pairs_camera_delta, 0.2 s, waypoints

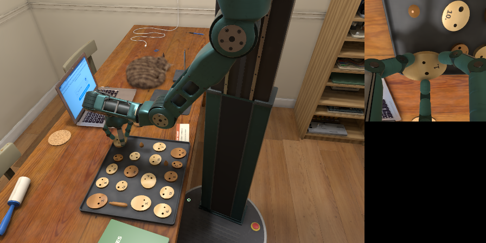R -256 68 1082, 2 75 67, -65 51 -56, 49, tips 0 -27 152, 28 16 152, -34 19 153. Base. Camera 827, -2 -75 -67

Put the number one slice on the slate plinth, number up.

position x=+2 y=-32 z=-27 rotation rx=-0.3 ry=-9.7 rz=-8.7 grip=-15 thumb thumb_x=+0 thumb_y=+9 thumb_z=-3 index index_x=-9 index_y=-5 index_z=-3 middle middle_x=+13 middle_y=-7 middle_z=-3 | base forward=+0 left=+0 turn_left=+0.0
